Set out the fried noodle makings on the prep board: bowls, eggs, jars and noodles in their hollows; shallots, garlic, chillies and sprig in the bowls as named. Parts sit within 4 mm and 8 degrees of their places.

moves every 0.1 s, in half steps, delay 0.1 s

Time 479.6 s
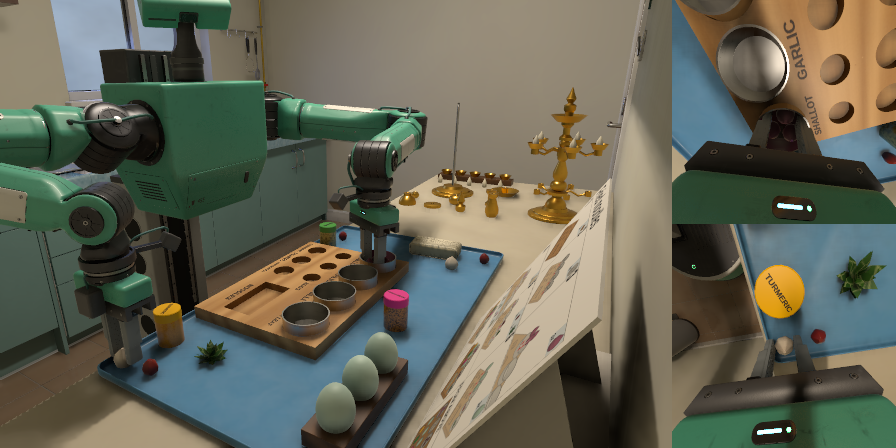C519 R426592384501600499586499449028e336513380 L521590458500600500450500587035e547531547

L498498503500500500490
hold
L499498502500500500503
R500494503 L500492503
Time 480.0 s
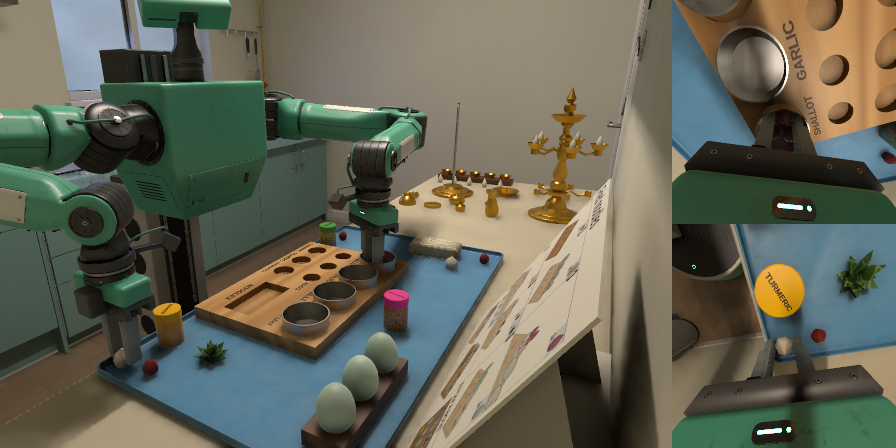C519 R426592384501600499586499449028e336513380 L520590458500600500450500587026e547531547

R500482503 L500480503
R502460504 L500466503
R506428509 L500456503
R520414517 L511460505500494500500
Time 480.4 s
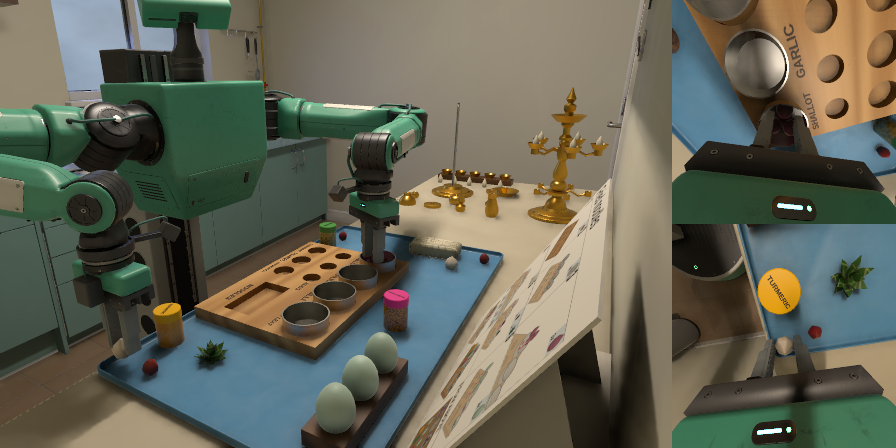C519 R426586384501600499586499449028e335512380 L521585458500600500450500587029e547529547

R543430529 L534478507500486500500
R565456540 L561494512500478500516
R581480549 L584500517500470500500
R587494553 L598500519500466500500
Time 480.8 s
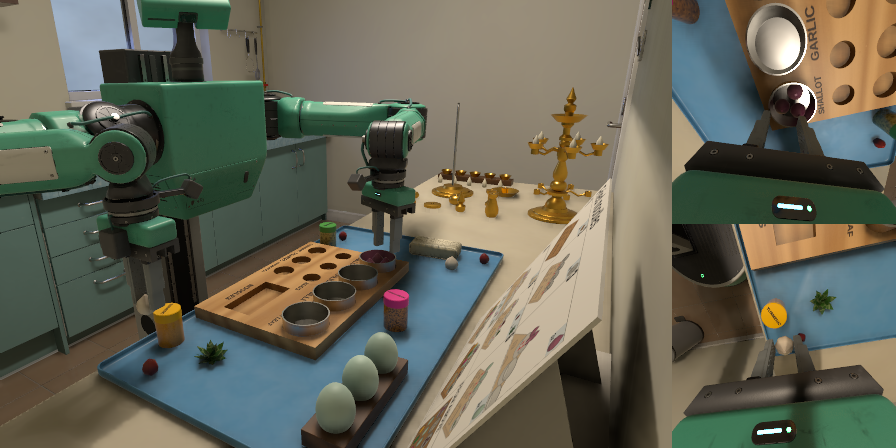C519 R437573391501600499586499449028e343523375 L530581459501600500439500580045e548526550

R589498557 L602498520498466499500
R589498557 L600500518498466499500
R591498559 L598508519500466500500
R589498557 L581518517500470500500
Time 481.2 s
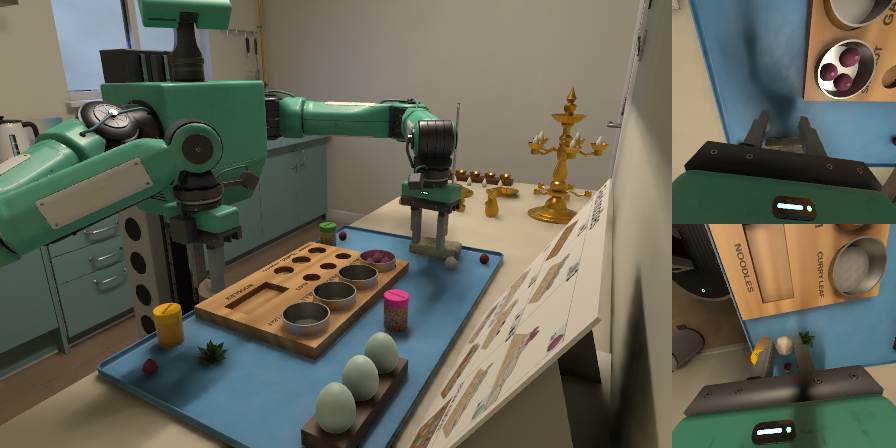C519 R456573403500600500586500449028e372549369 L552581463500600500421500561045e549526557

R589498557 L553522512498480499500
R588498556 L527516507500488497500
R585498557 L509506504
R588496556 L500500503
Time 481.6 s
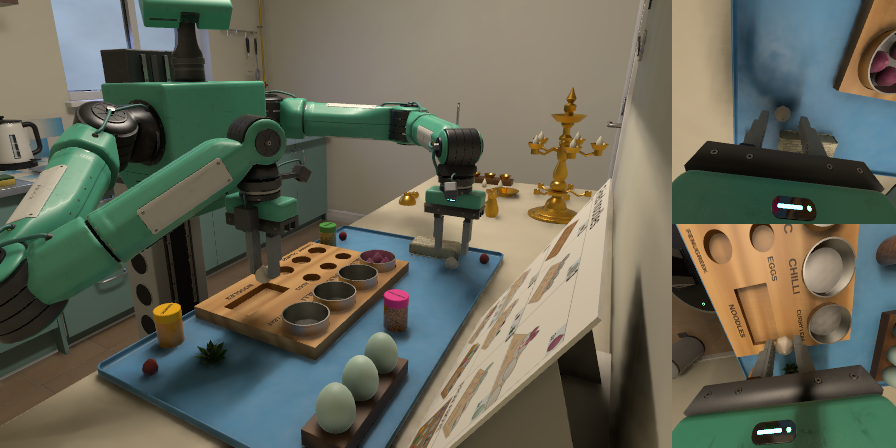C519 R475573415500600500586500449028e401559371 L563586466501600500413500550045e550528558

R588496556
R588498556
R586498555
R583502553
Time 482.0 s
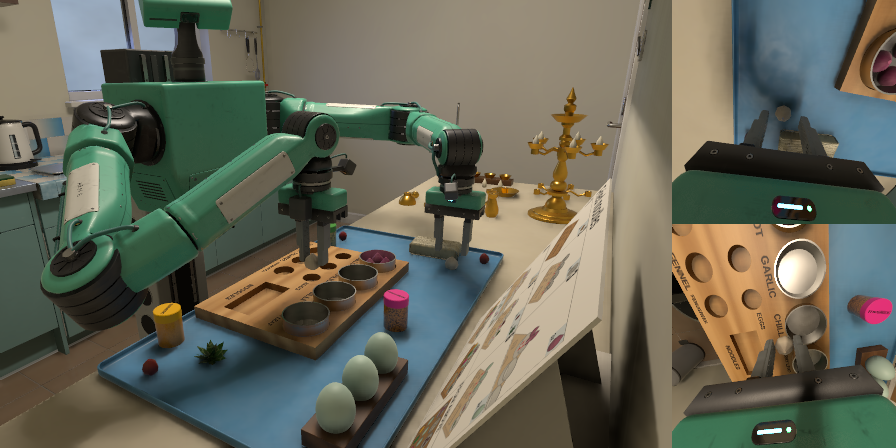C519 R495573427500600500586500449028e424558378 L563586466501600500413501550045e550528558

R576514548
R561522539
R537526524
R516522512
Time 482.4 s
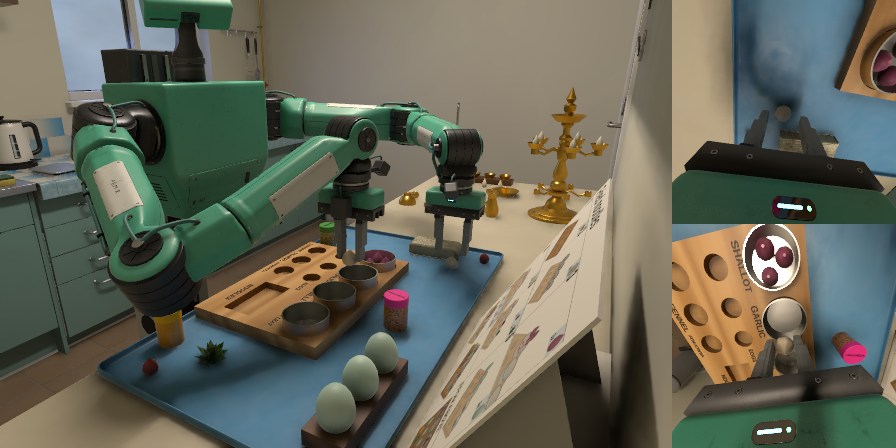C519 R510577437500600500586500449028e440558386 L563586466501600500413501550045e550528558

R503512502
hold
hold
hold
hold
